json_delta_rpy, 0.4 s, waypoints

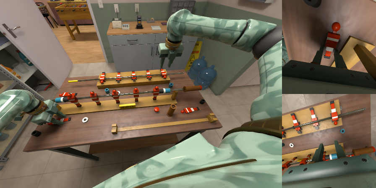R 507 -345 212, 18 -5 -98, -28 -96 0, 35. L 513 296 16, -4 -18 -98, 99 -17 -1, 35. Base. Head -23 50. Camera 125 -30 523, 59 -25 -77, -39 -92 0

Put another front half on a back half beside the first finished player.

{"left": {"position": {"x": 0.4, "y": -0.1, "z": 0.5}, "rotation": {"roll": 0.4, "pitch": -0.2, "yaw": 0.0}, "grip": 0.13}, "base": {"forward": 0.1, "left": 0.0, "turn_left": 0.0}}
